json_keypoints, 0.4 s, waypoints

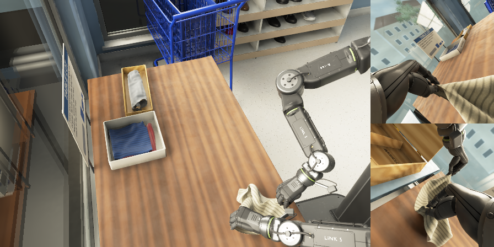R 473 64 923, 11 3 -99, 97 22 11, 0, tips 12 32 105, 18 42 105, 2 39 106, -11 38 102, -23 40 92. L 667 88 972, 31 -31 -90, -63 64 -44, 0, tips 11 -32 105, 20 -40 105, 2 -40 106, -11 -38 102, -24 -40 92. Base. Camera 902 475 1906, -14 -66 -74, -97 24 -3
{"right": {"points": [460.1, 60.1, 1042.6, 463.5, 62.0, 922.2, 482.9, 66.4, 924.5], "thumb": [12.5, 31.7, 105.0], "index": [17.6, 41.5, 105.3], "middle": [2.1, 38.5, 105.6], "ring": [-10.8, 38.0, 102.3], "little": [-23.0, 39.7, 91.7]}, "left": {"points": [629.9, 125.7, 1079.9, 661.1, 94.8, 967.7, 673.7, 82.1, 976.5], "thumb": [11.2, -31.9, 104.5], "index": [19.7, -39.6, 104.7], "middle": [1.7, -39.7, 106.0], "ring": [-10.7, -38.2, 102.2], "little": [-23.6, -39.9, 91.9]}, "base": [0.0, 0.0, 0.000]}

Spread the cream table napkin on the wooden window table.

{"right": {"points": [448.1, 23.1, 1098.1, 460.5, 28.5, 978.4, 479.0, 35.1, 982.3], "thumb": [14.6, 53.8, 95.9], "index": [16.0, 27.1, 98.5], "middle": [3.8, 31.7, 101.9], "little": [-23.0, 39.6, 91.7]}, "left": {"points": [634.8, 122.1, 1120.0, 669.5, 92.1, 1008.7, 683.0, 80.5, 1017.9], "thumb": [14.6, -51.4, 96.7], "index": [16.6, -30.6, 100.4], "middle": [4.1, -31.9, 102.1], "ring": [-10.6, -37.9, 102.2], "little": [-23.5, -39.9, 91.9]}, "base": [0.0, 0.2, 0.000]}
